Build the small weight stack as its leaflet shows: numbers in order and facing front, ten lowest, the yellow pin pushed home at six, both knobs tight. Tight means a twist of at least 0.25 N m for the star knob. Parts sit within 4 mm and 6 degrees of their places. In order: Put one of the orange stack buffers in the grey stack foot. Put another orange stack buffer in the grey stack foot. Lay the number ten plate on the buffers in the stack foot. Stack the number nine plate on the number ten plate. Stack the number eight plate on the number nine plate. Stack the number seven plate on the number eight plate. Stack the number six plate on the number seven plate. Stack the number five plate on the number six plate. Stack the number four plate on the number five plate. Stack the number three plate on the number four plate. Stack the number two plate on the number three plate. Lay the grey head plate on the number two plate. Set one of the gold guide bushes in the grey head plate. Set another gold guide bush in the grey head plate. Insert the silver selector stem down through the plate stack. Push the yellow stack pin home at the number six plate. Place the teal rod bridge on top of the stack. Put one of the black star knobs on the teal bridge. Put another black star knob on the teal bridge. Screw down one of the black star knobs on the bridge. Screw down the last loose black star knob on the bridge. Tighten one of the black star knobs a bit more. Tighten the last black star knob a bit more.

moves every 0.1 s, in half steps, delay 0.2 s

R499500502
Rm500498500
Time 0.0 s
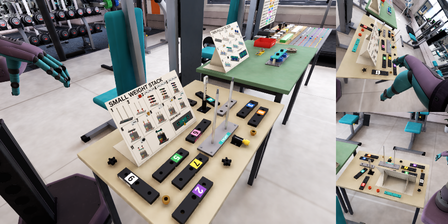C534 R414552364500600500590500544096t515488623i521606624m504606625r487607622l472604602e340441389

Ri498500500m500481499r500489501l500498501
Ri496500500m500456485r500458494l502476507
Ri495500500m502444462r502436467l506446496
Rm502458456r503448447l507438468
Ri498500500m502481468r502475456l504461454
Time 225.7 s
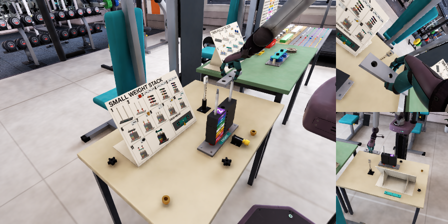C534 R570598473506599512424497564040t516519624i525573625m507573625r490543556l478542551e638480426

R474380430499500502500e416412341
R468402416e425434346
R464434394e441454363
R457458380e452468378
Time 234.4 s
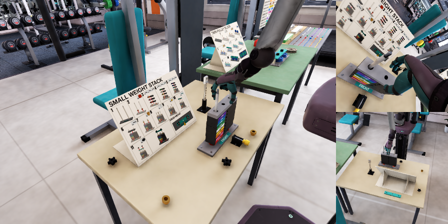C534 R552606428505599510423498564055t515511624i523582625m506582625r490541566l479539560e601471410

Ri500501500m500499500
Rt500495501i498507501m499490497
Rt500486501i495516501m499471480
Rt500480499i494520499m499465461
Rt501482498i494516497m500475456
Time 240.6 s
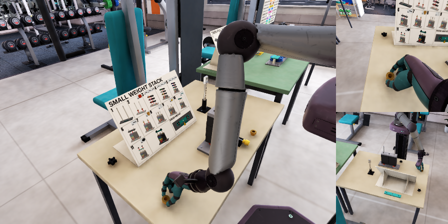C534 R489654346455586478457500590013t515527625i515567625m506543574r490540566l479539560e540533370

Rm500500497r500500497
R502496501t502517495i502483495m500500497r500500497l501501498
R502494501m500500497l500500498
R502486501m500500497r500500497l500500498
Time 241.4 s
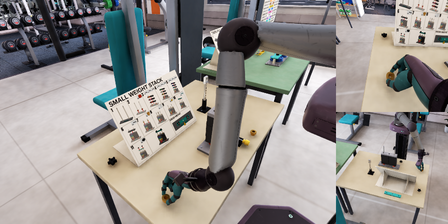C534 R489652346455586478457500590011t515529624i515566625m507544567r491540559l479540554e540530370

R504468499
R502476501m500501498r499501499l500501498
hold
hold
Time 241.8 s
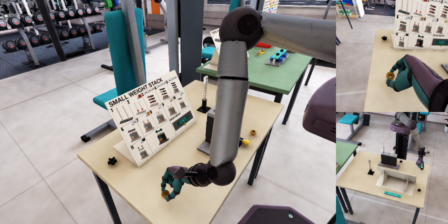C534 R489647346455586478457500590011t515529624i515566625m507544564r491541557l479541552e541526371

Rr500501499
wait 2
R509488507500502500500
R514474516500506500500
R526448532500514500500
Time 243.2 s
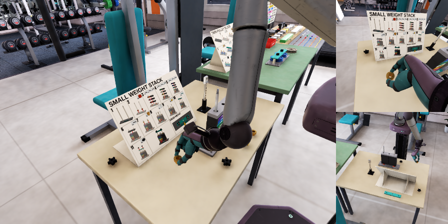C534 R504616365450586492484500599011t515529624i515566625m507545563r490543556l478541551e555494383

R567374579501534498500
R568380582501536498500
R571390587501536498500
R577410595502536501500
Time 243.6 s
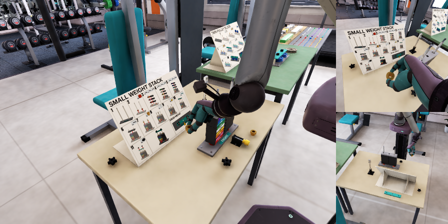C534 R515595379450586502504500600011t515529624i515566625m507545563r490543556l478541551e573475387

R585428603502536501500
R589450611502536501500
R591464611502534499500
R580478600502530499500
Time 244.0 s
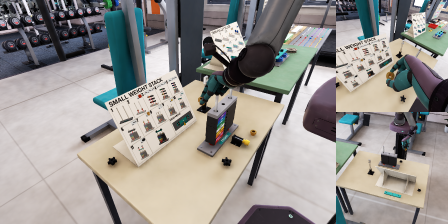C534 R528580396451586513525500597011t515529624i515566625m507545563r490543556l478541551e591463387

R566488581500524500500
R545498552500516500500
R529502531500510500500
hold
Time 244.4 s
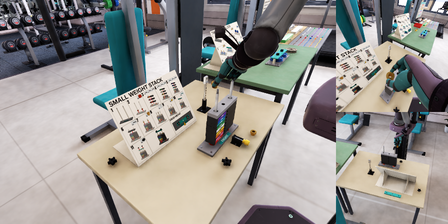C534 R540577412454586521541499591011t515529624i515566625m507545563r490543556l478541551e600459386

R507502504
hold
hold
hold
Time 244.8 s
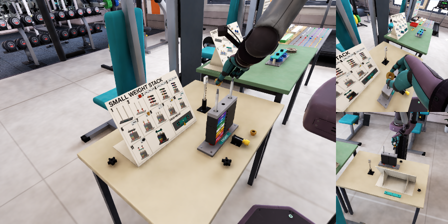C534 R543577415455586523543499590011t515529624i515566625m507545563r490543556l478541551e600460387

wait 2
R502502501501500502500
R504506501503502503500
R504514499503502505500
R504520499503502505500
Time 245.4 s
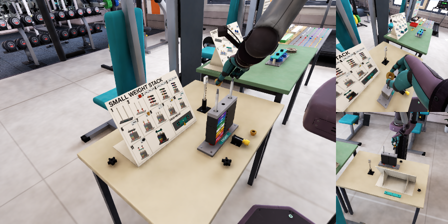C534 R542578415455586523543499590011t515529624i515566625m507545563r490543556l478541551e599460387

R504526499
R504528499501500502500
R502530499
R502534499
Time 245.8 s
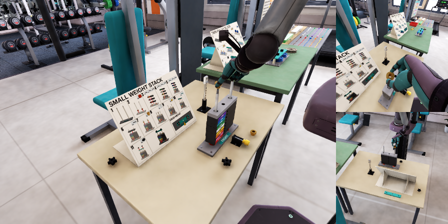C534 R543581415453585525545499590011t515529624i515566625m507545563r490543556l478541551e596462389

R504544501
R504558501
R504572499
R504580499
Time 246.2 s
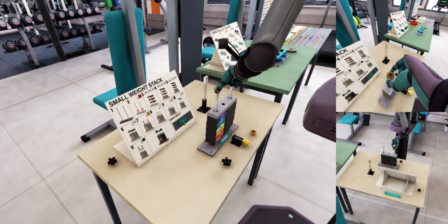C534 R543588415453585525544498590011t515529624i515566625m507545563r490543556l478541551e588468394

R506576502e435574540
R504566501
R504548501
R504534499
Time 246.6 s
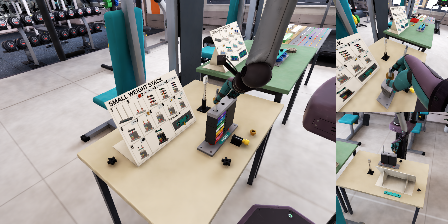C534 R543601415453585525544498590011t515529624i515565625m507545563r490543556l478541551e576479400

R504524499
R504520501
R504516501
R504512501
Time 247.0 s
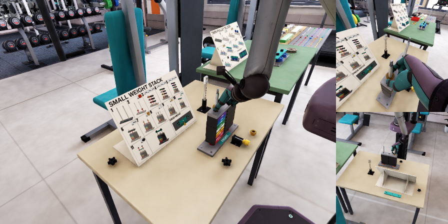C534 R543607415453584525544499590012t515528624i515565625m507545563r490543556l478541551e572484402

hold
R502506501t501513497i502488497
Rt500505499i501496499
Rt500499500i500501500
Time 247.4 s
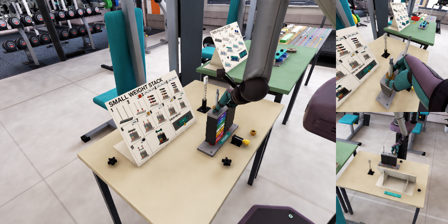C534 R543609415453585525544499590012t516528624i515565625m507545563r490543556l478541551e571486403

Rt500497500i500503500
Rt500495500i500505500
Rt499493500i500508500m500499505r500500503l500500503
Rt498493499i500506500m500498507r500499504l500499503
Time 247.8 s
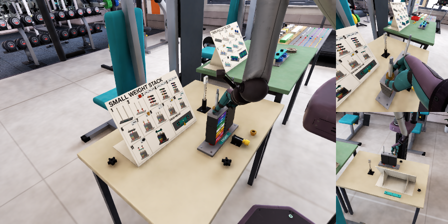C534 R543609415453585525544499590015t517526625i515567625m507545563r490543556l478541551e571486403

Rt497493499i500503500m500499509r500498507l501498506
Rr500499504l500499503
Rt497496500m499501504r500500504l501498503
Rt497498501r500500502l501499503
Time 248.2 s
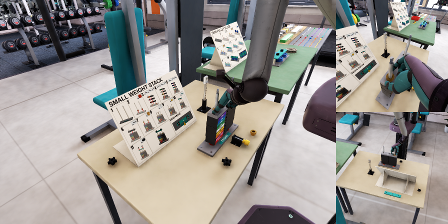C534 R543609415453585525544499590024t516519624i515573625m507543571r490541562l479540555e571486403

Rt500502501r500500502
Rm500500501r500500502l500500502
Ri500499500r500499502
Rt502508499i501492499m500500499r500499500l500501500
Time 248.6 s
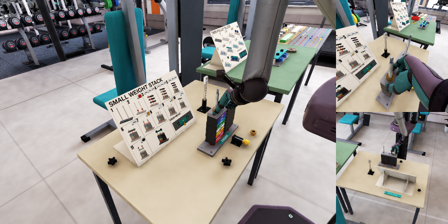C534 R543609415453585525544499590025t514519624i515573625m506543574r490541565l479539559e571486403

R504494499t501505500i500497500m501500500r500499500
R507488498t501501500i500501501m500500501l500500501
R511470499i499505501m500500501r500500501l500500501
R511448497
R511418497
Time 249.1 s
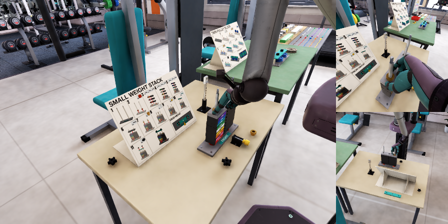C534 R543608415453585525544498590021t515521625i516571626m506543574r490540566l479539559e572484402

R509392496
R507376496
R507376498
R504394499
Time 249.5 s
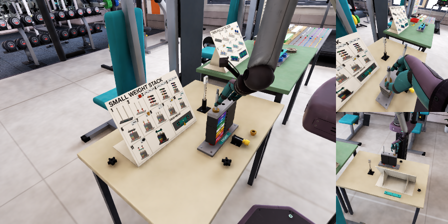C534 R544594414453585525544498590023t515520624i515574626m506543574r490540566l479539560e586469395

R502420499
R502450501
R502474501
hold
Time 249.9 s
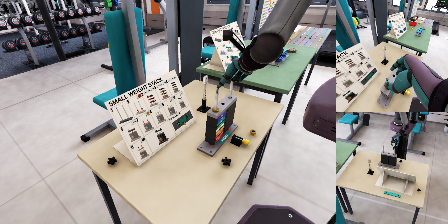C534 R545577414453585525544498590023t515520624i515574626m506543574r490540566l479539560e601459385

hold
hold
B500499500
B498492500
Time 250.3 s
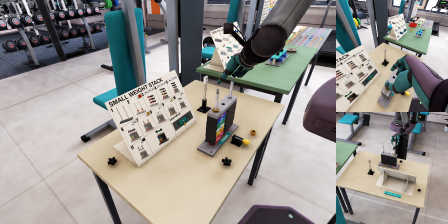C534 R545575414453585525544498590023t515520624i515574626m506543574r490540566l479539560e603458385

B495479500
B492464501
B489451501
B488444501
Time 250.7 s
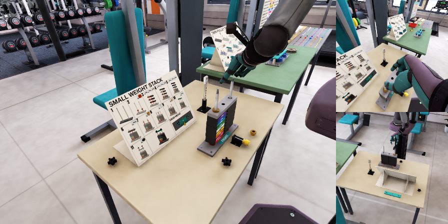C534 R551575418453585525544498590023t515520624i515574626m506543574r490540566l479539560e610458388

B487443500
B488447500
B489454501
B492466501
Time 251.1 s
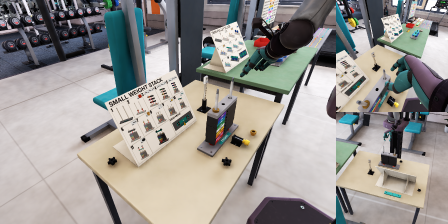C534 R574575429453584525544499590023t515520624i515574626m506543574r490540566l479539560e631458399

B496481500
hold
hold
hold
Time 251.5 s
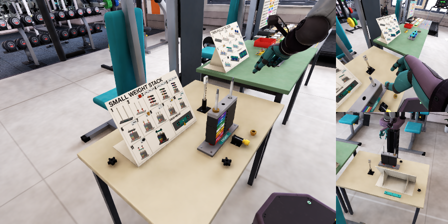C534 R583575434452584525544499590023t515520624i515574626m506543574r490540566l479539560e640458404

hold
hold
hold
hold
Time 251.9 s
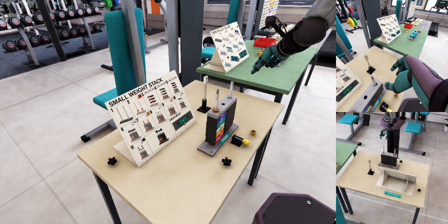C534 R582575433453585525544498590023t515520624i515574626m506543574r490540566l479539560e640458404

hold
R504512499500502500500t500494500i500506500
R509530498500506500500
R514564496498514499500
R521594493498520499500
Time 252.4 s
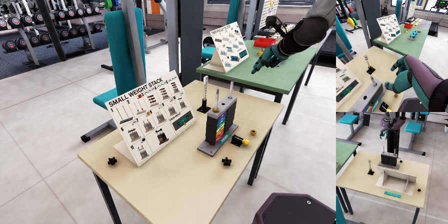C534 R582576433453585525545498590027t515518625i515576626m506543574r490540566l479539560e638459405

R525624493498526499500
R530644490499530498500
R532656490499532498500
R532660488499532498500
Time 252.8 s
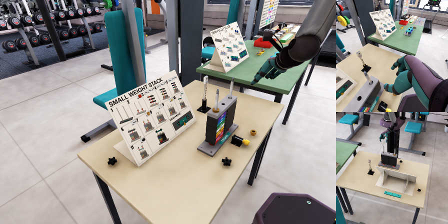C534 R585593432456585529555499584032t515514624i515579626m506543574r490540566l479539560e618473415

R534660489498534499500
R534656489498532499500
R532646490498530499500
R527628491498526499500
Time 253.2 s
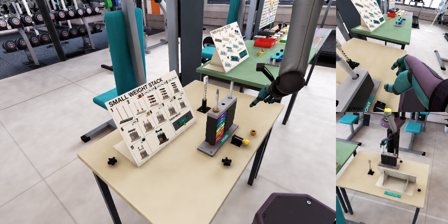C534 R590620431464586536570500571032t515514624i515579626m506543574r490540566l479539560e597499421

R523596494498520499500
R516566494498514499500
R511534497498508499500
hold
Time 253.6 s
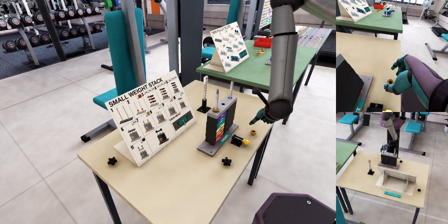C534 R594641430470586540580500560032t515514624i515579626m506543574r490540566l479539560e590518422

hold
R502500501
hold
hold
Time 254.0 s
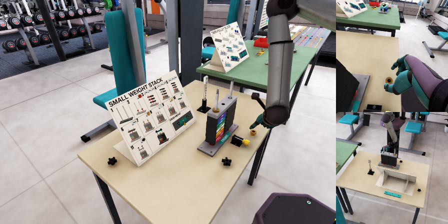C534 R595644430471587541581500558032t515514624i515579626m506543574r490540566l479539560e590520423

hold
R502506499t500504500i500497500
R501516498t500510499i500492499m500500499r500500498l500500499
R501530498t500504500i500497500m500501500r500500499
R501542498t500510499i501491499m500500498r500500498l500500498
R500544500t500498500i500501500m500500501r500500501l500500501
R502540499
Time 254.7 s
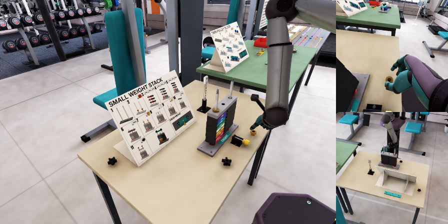C534 R595647429471587541581500558023t515521624i515574625m506544574r490540565l478539559e589524422

R502528501i499503500
R502516499
R502508501
hold
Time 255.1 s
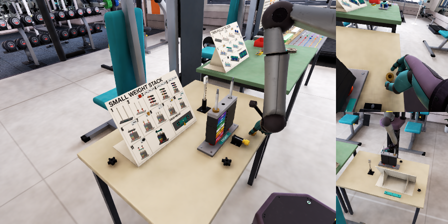C534 R595654429471587541581500558024t515520624i515574625m506543574r490540566l478539560e588530422

R502500501
hold
Rt500512500i500489500
hold
Rt500511500i501488500
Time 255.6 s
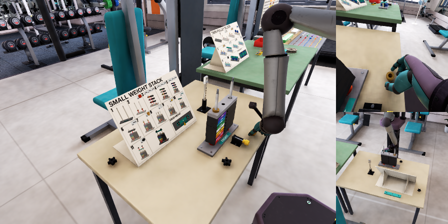C534 R595655429471587540581500559024t515519624i515574625m506543574r490540566l478539560e588530422

Rt500501499i501498499l501500499
Rt501507498i502492498m500500498r500501498l501500498
Rt501514495i502486495m500500497r500500497l501500497
R502498499t502516495i502485495
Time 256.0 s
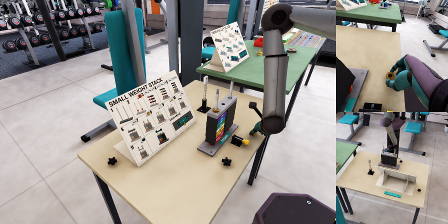C534 R595655429471587540581500558013t515527624i515566625m506544574r490540566l479539560e588530422

R502494499t502517495i502484495m500500497r500500497l501500497
R502488499t501516496m500500497r500500497
R502478501m500500497l500500498
R502470501m500500497r500500497l500500498e509474511
